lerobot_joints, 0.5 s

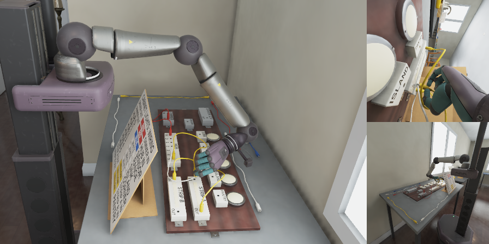R joints -10 95 -29 52 -3 98 82, 424 -112 874, -84 17 -51, -26 -96 11, 1, tips 19 35 106, 19 57 108, 7 45 62, -10 42 56, -22 41 51. Torso joints 853. Base. Camera 259 -981 1510, 12 88 -46, 99 -11 6
{"j1.pos": -10.1, "j2.pos": 94.9, "j3.pos": -29.0, "j4.pos": 51.7, "j5.pos": -2.9, "j6.pos": 97.9, "j7.pos": 82.0, "grip.pos": 1, "thumb_x.pos": 18.6, "thumb_y.pos": 34.9, "thumb_z.pos": 106.1, "index_x.pos": 19.3, "index_y.pos": 56.5, "index_z.pos": 107.6, "middle_x.pos": 6.6, "middle_y.pos": 45.0, "middle_z.pos": 62.4, "ring_x.pos": -10.4, "ring_y.pos": 42.0, "ring_z.pos": 55.9, "little_x.pos": -21.9, "little_y.pos": 41.4, "little_z.pos": 51.0, "t1.pos": 853.3, "forward.pos": 0.0, "left.pos": 0.0, "turn_left.pos": 0.0}

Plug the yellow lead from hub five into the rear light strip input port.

{"j1.pos": -14.3, "j2.pos": 88.3, "j3.pos": -32.9, "j4.pos": 56.5, "j5.pos": -3.8, "j6.pos": 87.5, "j7.pos": 88.2, "grip.pos": 0, "thumb_x.pos": 18.4, "thumb_y.pos": 41.1, "thumb_z.pos": 102.9, "index_x.pos": 20.2, "index_y.pos": 50.3, "index_z.pos": 103.9, "middle_x.pos": 6.6, "middle_y.pos": 44.2, "middle_z.pos": 62.9, "ring_x.pos": -10.6, "ring_y.pos": 42.3, "ring_z.pos": 55.7, "little_x.pos": -21.5, "little_y.pos": 41.3, "little_z.pos": 50.9, "t1.pos": 853.3, "forward.pos": 0.0, "left.pos": 0.0, "turn_left.pos": 0.0}
